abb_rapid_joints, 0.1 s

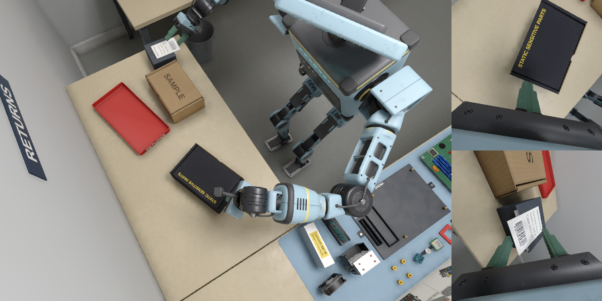R joints 139 107 -126 119 46 -32 -50, 470 -537 915, 81 -6 -59, 59 -5 81, 62. L joints 103 36 -62 75 84 -87 -23, 641 215 968, 17 -33 -93, -86 -51 3, 0. Torso joints 406. Base. Camera 754 373 1958, -19 -30 -94, -85 53 0
T_ROB_R: MoveAbsJ [139.2,106.7,-126.0,119.3,46.4,-32.3,-50.5], vmax, fine, tool0;
T_ROB_R: g_MoveTo 61.6;
T_ROB_L: MoveAbsJ [103.3,36.2,-62.0,75.3,84.2,-86.8,-23.5], vmax, fine, tool0;
T_ROB_L: g_MoveTo 0.0;
Set_torso [405.7];
Set_base [0.0,0.0,0.0];

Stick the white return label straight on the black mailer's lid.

T_ROB_R: g_MoveTo 21.6;
Set_base [-0.1,0.0,0.0];
